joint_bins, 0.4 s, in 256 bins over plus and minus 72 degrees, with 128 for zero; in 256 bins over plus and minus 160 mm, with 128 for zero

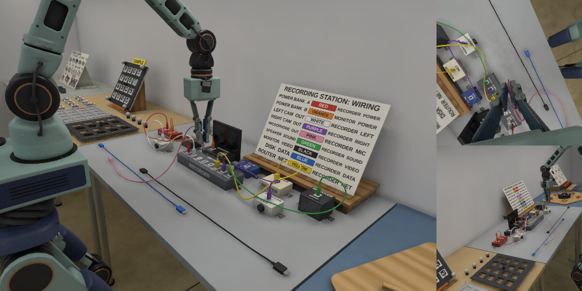R joints 12 19 0 114 -4 47 -87, 448 -106 202, -1 -5 -100, -97 22 -1, 9. Torso joints 370. Base. Camera -103 -822 533, 61 70 -37, 76 -64 3

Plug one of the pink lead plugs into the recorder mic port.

139 135 142 117 164 131 114 0 128 128 128 128
